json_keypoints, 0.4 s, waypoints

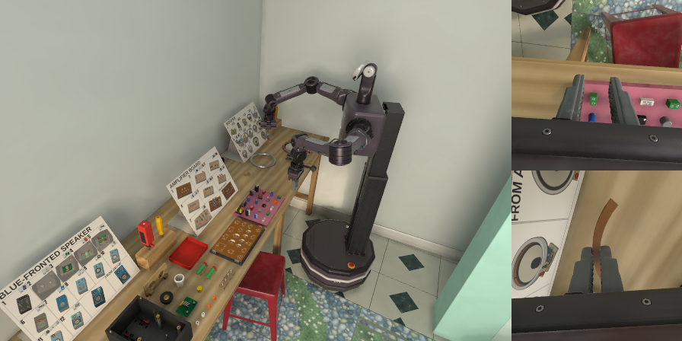R 591 -344 886, 0 0 -100, -99 -15 0, 8. L 362 279 930, 0 0 -100, 30 95 0, 26. Base. Camera 376 1658 1964, 12 -82 -57, -99 -16 3
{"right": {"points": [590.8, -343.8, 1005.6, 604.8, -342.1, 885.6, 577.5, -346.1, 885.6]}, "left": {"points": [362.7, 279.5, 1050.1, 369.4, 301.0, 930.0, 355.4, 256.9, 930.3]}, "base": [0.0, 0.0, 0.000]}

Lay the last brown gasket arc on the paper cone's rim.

{"right": {"points": [553.7, -324.7, 1050.5, 562.5, -319.2, 930.6, 546.4, -331.2, 930.5]}, "base": [0.0, -0.2, 0.000]}
